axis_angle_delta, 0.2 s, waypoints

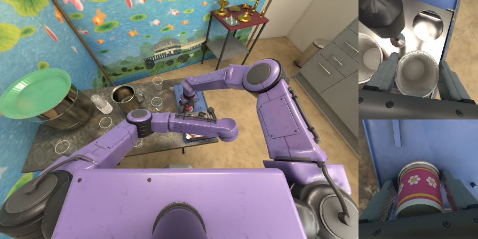R 541 -57 24, 0 0 -100, 32 -95 0, 77. L 383 -162 78, 46 12 -88, 25 -97 1, 63. Base. Head 0 63. Camera 113 0 698, 45 0 -89, 0 -100 0

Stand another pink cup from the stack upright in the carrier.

right position: 0.0 0.0 -0.4; rotation: 0.06 -0.68 -0.73 0.1
left position: 0.0 0.0 0.0; gripper: 6.2
base: 0.0 0.0 0.0
